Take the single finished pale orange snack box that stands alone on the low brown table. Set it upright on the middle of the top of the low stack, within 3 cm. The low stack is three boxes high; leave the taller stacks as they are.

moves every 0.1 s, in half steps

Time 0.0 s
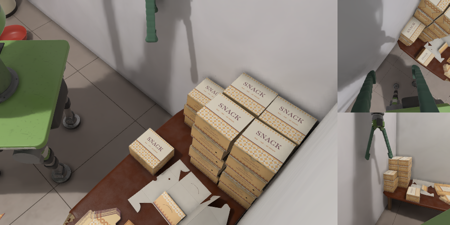C556 R486671460500600500503500400140e436506447

hold
R498510487500504500500
R495524466500510500500
R491542445499516497500
R490554431499522497500
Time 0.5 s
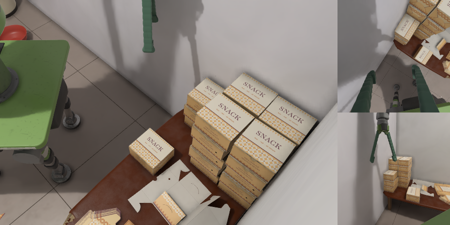C556 R484678451501600500493500400140e438509443

R488558423499524497500
R487560417498524496500
R487562417498524496500
R488562418498526496500
R490562417498526496500
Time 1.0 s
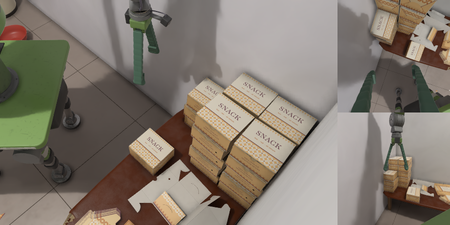C556 R481695428503600499469499405140e443521429

R488562418498524496500
R488562418498524496500
R488564418498524496500
R489568421498526496500
R490570424498526496500
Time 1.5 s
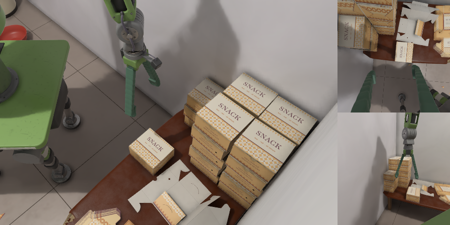C556 R478713405504600497447500415140e444537413

R492572428496524495500
R493574430496524495500
R496580437498522496500
R498584445498516496500
R499580462498508496500
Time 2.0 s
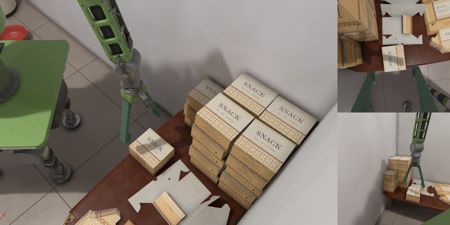C556 R476735389505600495432500427140e439560401

R502572480
R505556491
R505538496
R503520499
R502508501
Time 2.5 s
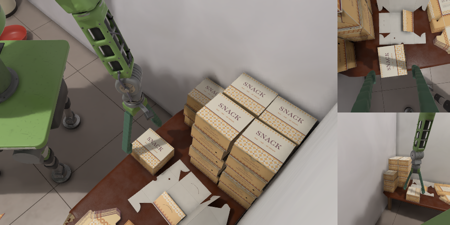C556 R476747387506600494432500427140e434575400

hold
R500500500500500500500
R500500500
hold
R503510499498500499500
R504528498496500495500
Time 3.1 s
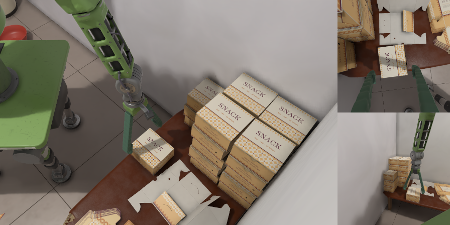C556 R477748387507600494432500427140e434577401

R502540497493500491500
R502542497493500491500
R504538498494500494500
R504530498496500495500
R502518497
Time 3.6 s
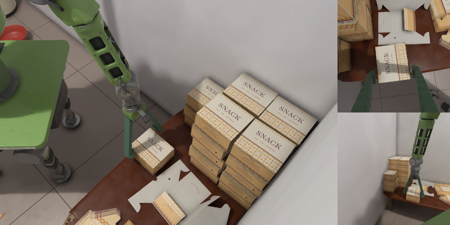C556 R477758386512599489432500427140e429588404

hold
R500502500498500499500
R500502500498500499472
R500500500
hold
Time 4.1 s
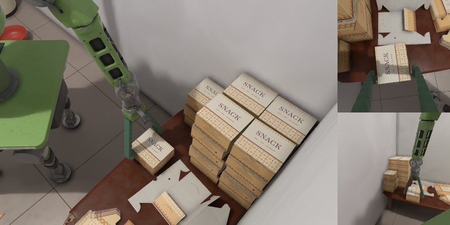C556 R477759386513598488432500427140e428589404

hold
hold
hold
hold
hold
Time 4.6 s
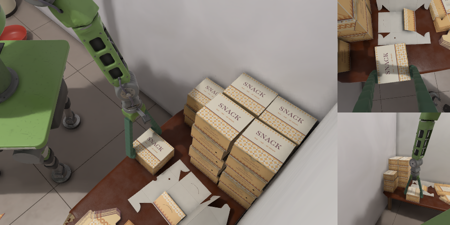C556 R477759386513598488432500427124e428589404

hold
hold
hold
hold
R505482503
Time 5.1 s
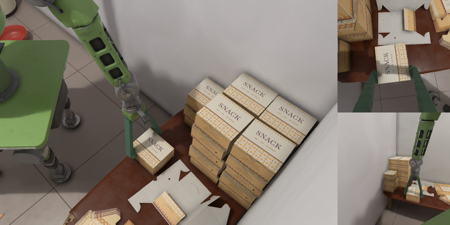C556 R477759386513598488432500427122e428589404

R510462503
R513438506
R515420509
R520408510
R523404509
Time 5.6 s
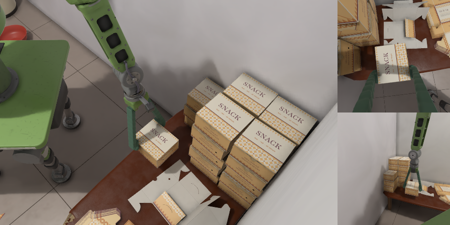C556 R482741387514598488432501427122e437569404

R523404509
R524404507
R525406508
R528408512
R537414520
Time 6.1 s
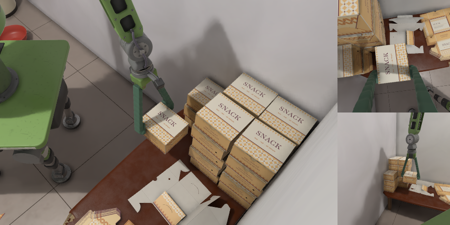C556 R490715390514598488432500427122e443544406

R545422527
R546444532
R545464534
R538482530
R528492524
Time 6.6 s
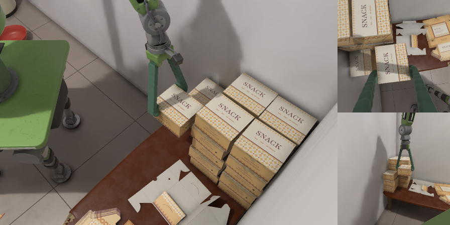C556 R502701398512598488432499427122e444536413

R513498513
R505500503501500498500
hold
hold
R517500515
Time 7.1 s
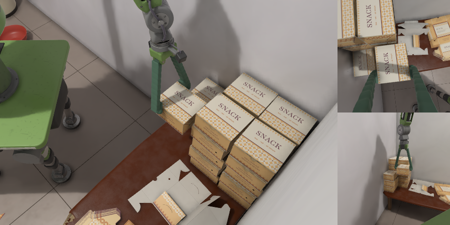C556 R504700400513598488432500427122e444536414

R534502532
R548502545
R555502552
R559502554
R557504553
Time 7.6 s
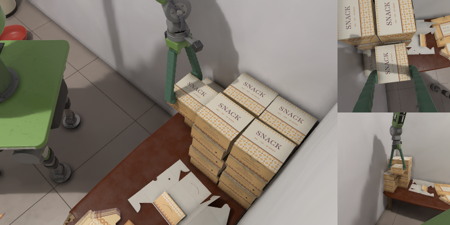C556 R517701412512599488431499427122e444547422

R551506547
R546510537
R536516529
R528520519
R518520509
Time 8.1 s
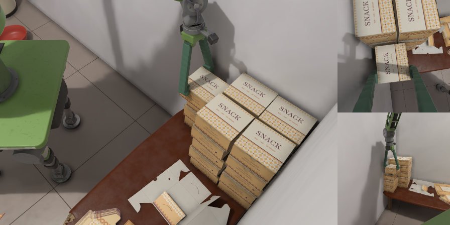C556 R528704421512599488432499427122e440566428

R509518501501500498510
R503510499501500498508
R503504499
hold
hold
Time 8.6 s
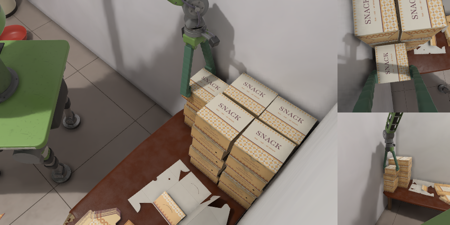C556 R529706422513599489431500427126e438572428

hold
R500500500
hold
hold
R506496494506498494500
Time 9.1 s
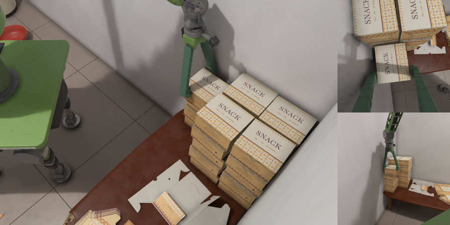C556 R529707422513599489431500427130e438572428

R511490486512498488500
R515482479515498486500
R518482478518498485500
R520482479518498485500
R519484484515498486500
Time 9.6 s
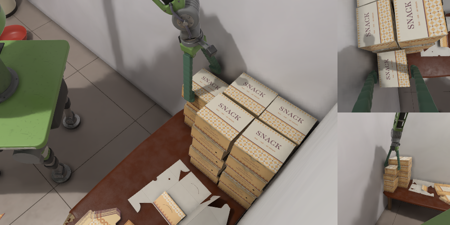C556 R533703417525597501434518427130e442556418

R512490491510498492500
hold
hold
R500500500500500500465
hold
hold
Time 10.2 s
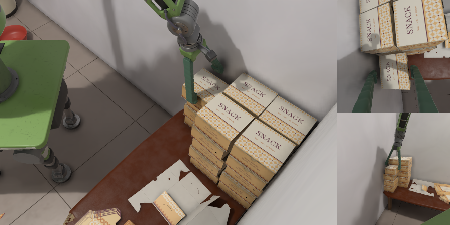C556 R535701416530595507436525428130e442555415

hold
hold
hold
hold
hold
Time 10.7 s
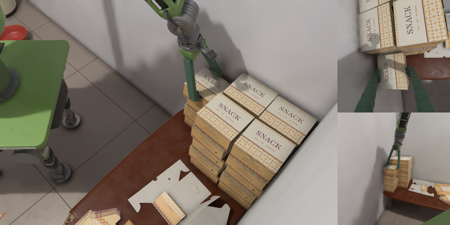C556 R535701416529595507436525428099e442555415

hold
hold
hold
R504502505
R508502510
R510500511
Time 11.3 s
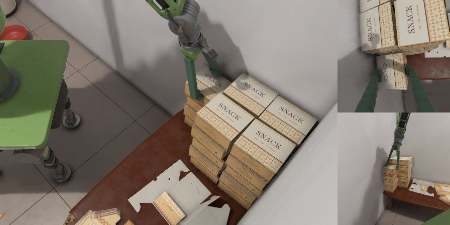C556 R536701417529595507436525427095e442556416

R508500510
hold
R502500501
hold
hold
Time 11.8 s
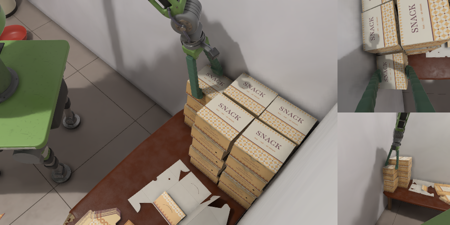C556 R537701418529595507436525428095e442557417

R491478492496502502500
R478456482494502506540
R461440476492502509540
R445438471488504512540
R439442473487504513540
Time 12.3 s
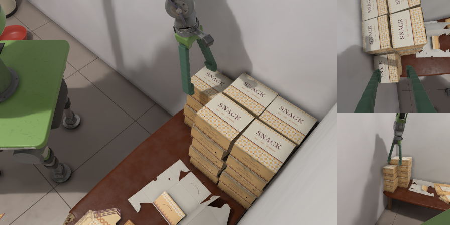C556 R527688412524597499433516428104e444538417

R440450476488502512540
R451462480491502511500
R464472486494502510500
R482486491
R495496497
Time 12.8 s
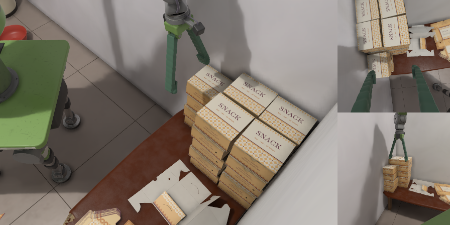C556 R518680408518598493431508428140e443523417

hold
hold
hold
hold
hold
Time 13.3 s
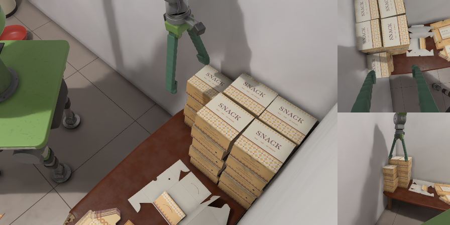C556 R518680408517598493431507428140e443524417

hold
hold
hold
hold
hold
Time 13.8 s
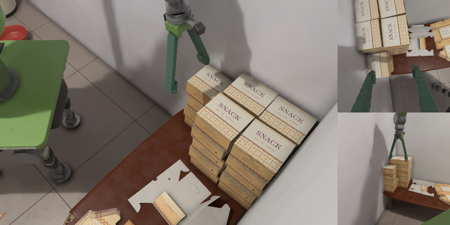C556 R518680408517598493431507428140e443524417

done
